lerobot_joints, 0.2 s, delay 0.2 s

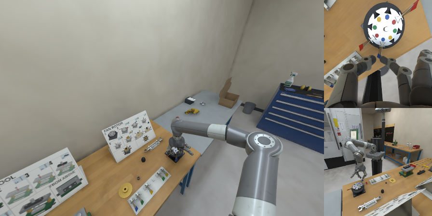R joints 32 69 79 106 133 -88 -12, 566 177 134, 2 -1 -100, 30 -95 2, 9, tips 0 -17 176, 30 116 165, 0 15 178, -30 118 163. Torso joints 849. Base. Camera 27 174 879, 82 17 -54, 20 -98 0
{"j1.pos": 32.2, "j2.pos": 68.8, "j3.pos": 78.6, "j4.pos": 105.8, "j5.pos": 132.7, "j6.pos": -88.5, "j7.pos": -12.1, "grip.pos": 6, "thumb_x.pos": 0.0, "thumb_y.pos": -17.3, "thumb_z.pos": 175.7, "index_x.pos": 30.3, "index_y.pos": 115.7, "index_z.pos": 164.7, "middle_x.pos": 0.0, "middle_y.pos": 15.1, "middle_z.pos": 177.9, "ring_x.pos": -30.3, "ring_y.pos": 117.7, "ring_z.pos": 162.8, "t1.pos": 848.5, "forward.pos": 0.0, "left.pos": 0.0, "turn_left.pos": 0.0}

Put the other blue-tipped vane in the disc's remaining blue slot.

{"j1.pos": 28.6, "j2.pos": 67.5, "j3.pos": 80.9, "j4.pos": 114.5, "j5.pos": 132.4, "j6.pos": -87.7, "j7.pos": -9.3, "grip.pos": 6, "thumb_x.pos": 0.0, "thumb_y.pos": -17.5, "thumb_z.pos": 175.7, "index_x.pos": 30.3, "index_y.pos": 125.1, "index_z.pos": 156.9, "middle_x.pos": 0.0, "middle_y.pos": 15.2, "middle_z.pos": 177.8, "ring_x.pos": -30.3, "ring_y.pos": 124.7, "ring_z.pos": 156.8, "t1.pos": 847.9, "forward.pos": 0.0, "left.pos": 0.0, "turn_left.pos": 0.0}
